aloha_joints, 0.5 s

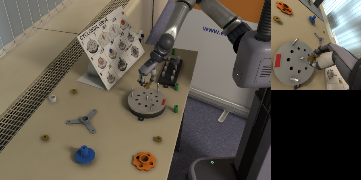R joints 132 34 43 114 81 33 -123, 504 -36 117, 0 0 -100, 89 45 0, 16, tips 13 25 104, 20 54 105, 6 53 105, -8 37 47. Torso joints 755. Base. Camera 617 1023 903, -4 -79 -61, -100 6 0
[2.308, 0.587, 0.748, 1.988, 1.419, 0.581, -2.142, 0.20, 0.013, 0.025, 0.104, 0.020, 0.054, 0.105, 0.006, 0.053, 0.105, -0.008, 0.037, 0.047, 0.755, 0.000, 0.000, 0.000]

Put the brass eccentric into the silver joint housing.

[2.185, 0.641, 0.814, 1.914, 1.681, 0.476, -2.743, 0.01, 0.015, 0.032, 0.103, 0.019, 0.049, 0.104, 0.006, 0.050, 0.104, -0.008, 0.037, 0.047, 0.755, 0.000, 0.000, 0.000]
